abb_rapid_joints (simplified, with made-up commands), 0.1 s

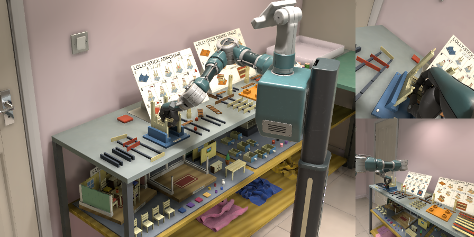R joints 93 34 -110 120 38 -91 115, 529 -75 76, 17 -6 -98, 91 -37 18, 0, tips 18 34 107, 20 54 108, 7 44 64, -10 42 57, -22 41 52. Torso joints 657. Base. Camera -257 1703 1037, 35 -83 -43, -92 -39 1
MoveAbsJ [92.9,34.1,-109.9,119.6,38.4,-91.0,115.3], v10, fine, tool0;
g_MoveTo 0.0;
Set_thumb [18.4,34.4,106.7];
Set_index [19.6,54.1,108.3];
Set_middle [6.6,44.4,64.3];
Set_ring [-10.3,42.4,57.3];
Set_little [-21.8,41.4,52.2];
Set_torso [657.2];
Set_base [0.0,0.0,0.0];

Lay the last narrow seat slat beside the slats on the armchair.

g_MoveTo 0.1;
Set_thumb [18.4,34.9,106.3];
Set_index [19.6,53.6,107.8];
Set_middle [6.6,44.4,64.2];
Set_ring [-10.4,42.6,57.0];
Set_little [-21.2,40.6,52.8];
